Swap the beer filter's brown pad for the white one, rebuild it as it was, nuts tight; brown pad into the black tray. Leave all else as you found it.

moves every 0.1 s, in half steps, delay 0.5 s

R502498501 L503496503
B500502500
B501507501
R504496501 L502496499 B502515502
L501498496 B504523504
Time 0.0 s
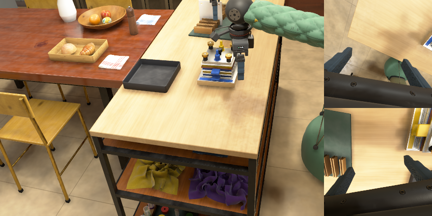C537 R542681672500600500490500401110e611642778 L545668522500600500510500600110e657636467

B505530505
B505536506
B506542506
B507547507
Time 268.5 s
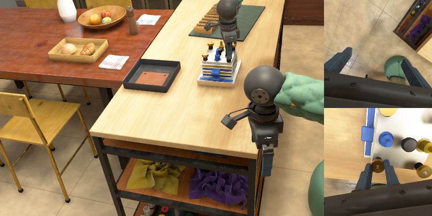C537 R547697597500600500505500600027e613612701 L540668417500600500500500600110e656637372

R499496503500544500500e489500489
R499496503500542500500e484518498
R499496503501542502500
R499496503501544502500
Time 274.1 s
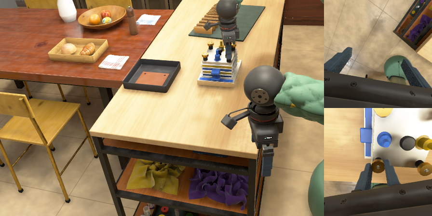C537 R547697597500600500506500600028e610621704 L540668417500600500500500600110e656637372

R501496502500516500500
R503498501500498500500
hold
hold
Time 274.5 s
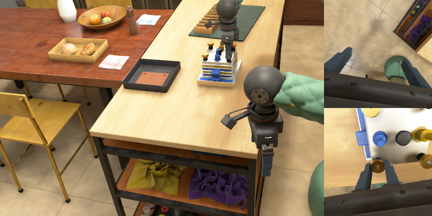C537 R547697597500600500524500597028e611620704 L540668417500600500500500600110e656637372

hold
hold
R501498502500500500537
hold
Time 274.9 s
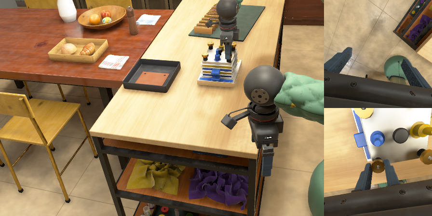C537 R547697597500600500528500596027e611620704 L540668417500600500500500600110e656637372

hold
hold
R503496503
R503492503
R503484501
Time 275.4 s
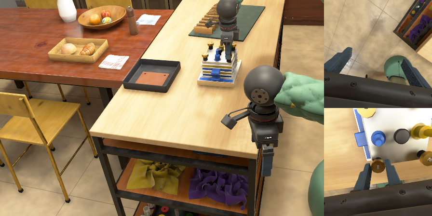C537 R547697597500600500528499596053e611620704 L540668417500600500500500600110e656637372

R503470503
R510456502
R526434504e516478502
R542420506e526472504
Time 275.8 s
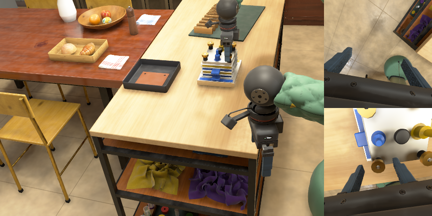C537 R547697597500600501528499596064e611620704 L540668417500600500500500600110e656637372

R554412510e535472511
R557420511e533478512
R550432509e526482511
R543446508e520486507
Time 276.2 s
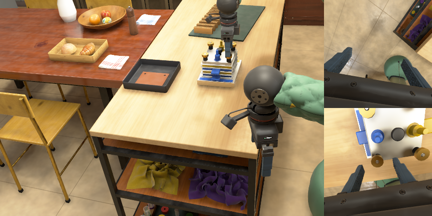C537 R549688597500600501528499596064e614617705 L540668417500600500500500600110e657637372

R530466505e510492504
R521482504e503496501
R510492502
hold
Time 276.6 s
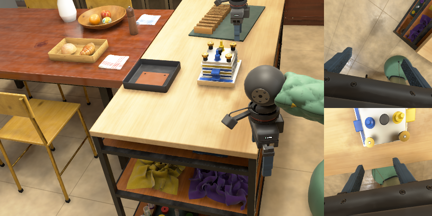C537 R559673598500600500528500596064e621612708 L540668417500600500500500600110e657637372

R503498501
R503498503498500501500
hold
hold
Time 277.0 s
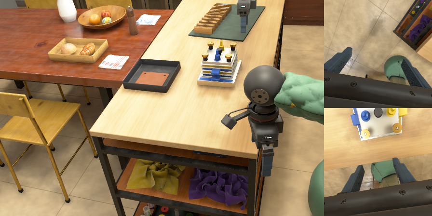C537 R564667599500600500528499596064e625609710 L540668417500600500500500600110e656637372

hold
hold
hold
hold
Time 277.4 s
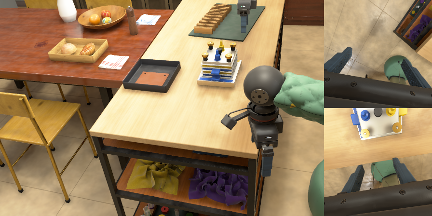C537 R564667599500600500528500596064e626610710 L540668417500600500500500600110e656637372

hold
hold
hold
hold
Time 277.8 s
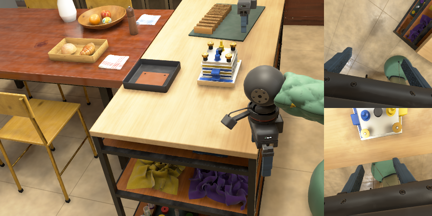C537 R564667599500600500528500596064e626610710 L540668417500600500500500600110e656637372

hold
hold
hold
hold
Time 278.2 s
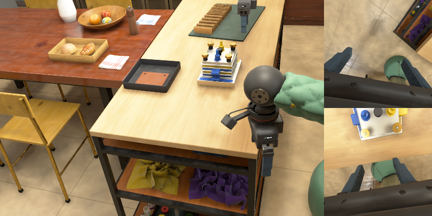C537 R564667599500600500528500596064e626610710 L540668417500600500500500600110e656637372

done
